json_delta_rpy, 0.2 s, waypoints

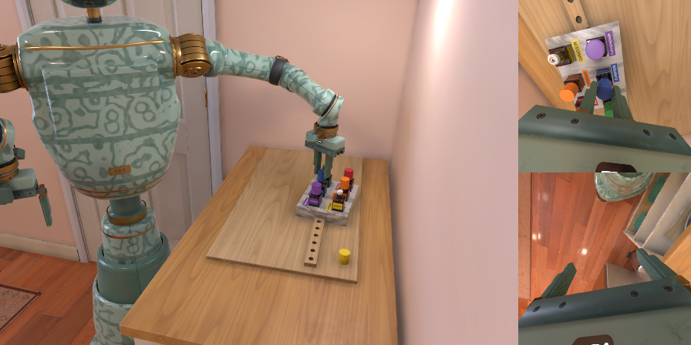R 345 -224 1028, 0 0 -100, 0 100 0, 110. L 265 571 982, -1 0 -100, -92 -38 0, 26. Base. Camera 1207 11 1526, -83 32 -45, 35 94 0

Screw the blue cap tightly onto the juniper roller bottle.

{"right": {"position": {"x": 0.5, "y": 0.6, "z": -0.1}}, "left": {"position": {"x": 0.2, "y": 0.3, "z": -5.0}, "rotation": {"roll": -0.1, "pitch": 0.2, "yaw": 22.5}, "grip": 0.20}, "base": {"forward": -0.1, "left": 0.0, "turn_left": 0.0}}
